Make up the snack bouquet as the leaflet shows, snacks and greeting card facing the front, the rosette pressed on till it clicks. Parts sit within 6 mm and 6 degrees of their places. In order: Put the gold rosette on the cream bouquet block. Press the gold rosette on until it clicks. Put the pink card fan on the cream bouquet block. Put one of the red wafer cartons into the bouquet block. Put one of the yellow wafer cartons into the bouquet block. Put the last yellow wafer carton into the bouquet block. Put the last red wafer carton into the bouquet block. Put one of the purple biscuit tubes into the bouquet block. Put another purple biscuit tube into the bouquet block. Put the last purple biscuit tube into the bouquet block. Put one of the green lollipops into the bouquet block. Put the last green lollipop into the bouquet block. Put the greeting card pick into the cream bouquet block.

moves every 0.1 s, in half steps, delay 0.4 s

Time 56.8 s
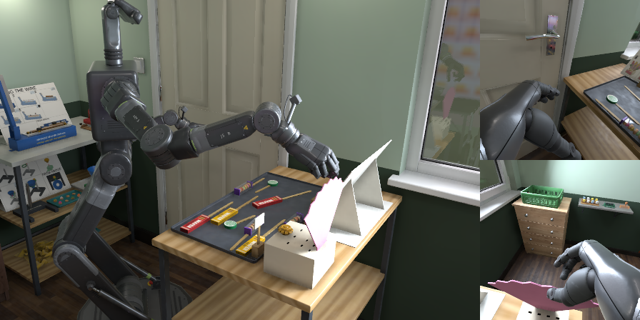C520 R555608526537584539576496435035t515516627i523582629m505550611r490541566l478540559e446596537 L468659733553571452426510434096t515512623i521394624m504394625r487393622l472396602e351655728

Rm500499497
hold
hold
hold
hold
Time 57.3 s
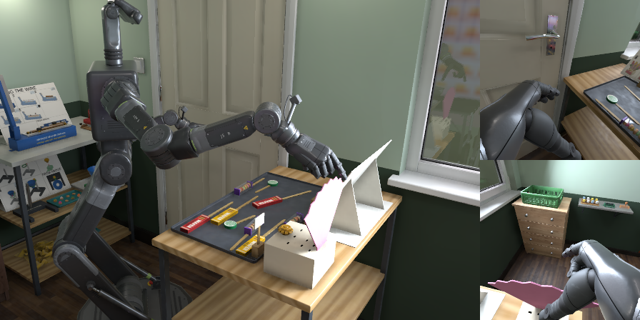C520 R555608526537584539576496435071t515488623i515606623m506543575r490541566l478540559e446596537 L468659733553571452426510434096t515512623i521394624m504394625r487393622l472396602e351655728

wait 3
R497498518500502500500t500508502i500491502
R491498535t500514502i500485502
R483498560499502498500t500516501i500483501
R476502578499504498500t500512500i500487500
R468510599499504498500t500510500i500488500
R468520607500504498500t500506500i500494500e469500484
R469532612500504498500t500505500i500496500e480504491
